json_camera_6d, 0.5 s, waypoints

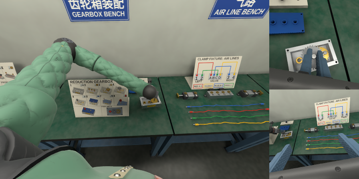R 657 68 232, -17 -29 94, 98 -15 13, 110. L 124 36 842, 18 10 98, 96 21 -20, 11. Base. Head 16 47. Camera 1592, 0 -68 -73
{"right": {"position": [0.657, 0.068, 0.232], "rotation": [-0.110, -0.946, -0.306, 0.980, -0.154, 0.125], "gripper": 0.110}, "left": {"position": [0.124, 0.036, 0.842], "rotation": [0.228, -0.972, 0.058, 0.957, 0.213, -0.200], "gripper": 0.011}, "base": [0.000, 0.000, 0.000], "head": [0.279, 0.820]}

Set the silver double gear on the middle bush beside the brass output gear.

{"right": {"position": [0.656, 0.068, 0.233], "rotation": [-0.109, -0.946, -0.306, 0.980, -0.154, 0.125], "gripper": 0.110}, "left": {"position": [0.126, 0.045, 0.859], "rotation": [0.226, -0.972, 0.059, 0.957, 0.210, -0.201], "gripper": 0.000}, "base": [0.000, 0.000, 0.000], "head": [0.278, 0.820]}
